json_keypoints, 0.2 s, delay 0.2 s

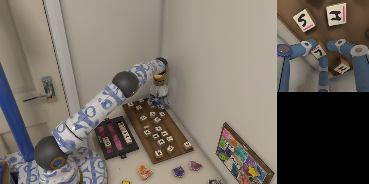R 556 353 30, 0 0 -100, -55 83 -1, 24, tips 0 -21 146, 14 8 144, -18 13 146. Camera 203 -620 934, 19 76 -62, 97 -25 -1
{"arm": {"points": [555.5, 353.8, 149.7, 568.1, 335.1, 29.9, 544.0, 371.6, 29.6], "thumb": [0.0, -21.0, 146.4], "index": [14.2, 8.3, 144.3], "middle": [-18.3, 12.6, 146.3]}}

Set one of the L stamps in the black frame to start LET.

{"arm": {"points": [554.2, 353.0, 165.5, 562.7, 340.4, 45.6, 546.8, 364.7, 45.4], "thumb": [0.0, -17.5, 145.0], "index": [14.4, 8.2, 144.9], "middle": [-15.3, 6.6, 144.3]}}
